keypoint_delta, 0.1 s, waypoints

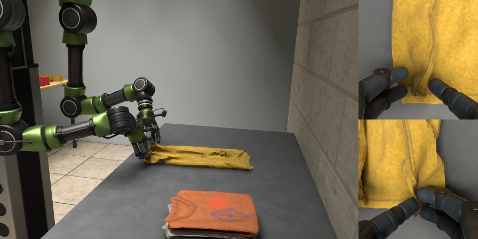R -124 429 1092, 28 89 37, -5 39 -92, 0, tips 0 -8 143, 12 7 145, -12 8 145. L -100 426 1212, 25 97 4, -13 7 -99, 23, tips 0 20 145, 12 -19 146, -12 -19 147. Base. Camera 1268, 0 26 97, 100 -1 0

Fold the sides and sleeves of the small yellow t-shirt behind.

R500498507500503493499504484t500502499i500498499m500498499 L502477505499500493500501502t500501500i500499500m500499500
